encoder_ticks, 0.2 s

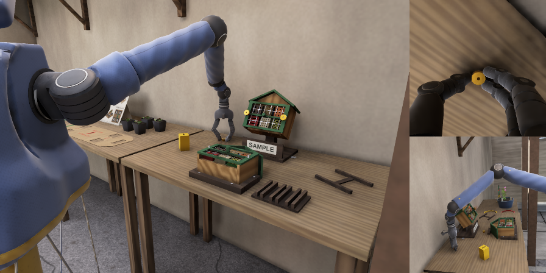R joints -59 142 21 74 -48 35 -145, 878 -602 23, 0 0 -100, -1 -100 0, 20, tips 0 -23 177, 15 20 178, -15 19 179. Torso joints 591. Base. Camera -648 -688 480, 95 12 -28, 13 -99 -1
1380,3664,2284,2891,1502,2451,397,20,0,-23,177,15,20,178,-15,19,179,591,0,0,2048

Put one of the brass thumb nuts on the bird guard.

1379,3664,2284,2890,1502,2449,397,5,0,-20,176,15,17,178,-15,15,178,591,0,0,2048
